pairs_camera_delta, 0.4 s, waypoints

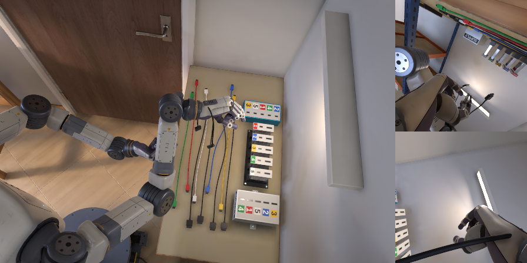R 128 -30 946, 69 59 42, 71 -65 -25, 8, tips 15 30 124, 15 63 125, 7 43 74, -10 40 66, -22 39 60. L -97 35 1102, 77 -59 -22, -51 -79 33, 18, tips 15 -23 124, 15 -70 126, 6 -44 74, -10 -40 66, -21 -39 60. Base. Camera 2000, 4 -40 -91

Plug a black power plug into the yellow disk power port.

R: position x=+0 y=+0 z=+0 rotation rx=+0.0 ry=-0.1 rz=+0.0 grip=+1 thumb thumb_x=+0 thumb_y=+0 thumb_z=+0 index index_x=+0 index_y=+0 index_z=+0 middle middle_x=+0 middle_y=+1 middle_z=+0 ring ring_x=+0 ring_y=+0 ring_z=+0 little little_x=+0 little_y=+0 little_z=+0 | L: position x=+52 y=-17 z=+30 rotation rx=+0.7 ry=+3.8 rz=+2.5 grip=-1 thumb thumb_x=+0 thumb_y=+0 thumb_z=+0 index index_x=+0 index_y=+0 index_z=+0 middle middle_x=+0 middle_y=+0 middle_z=+0 ring ring_x=+0 ring_y=+0 ring_z=+0 little little_x=+0 little_y=+0 little_z=-1
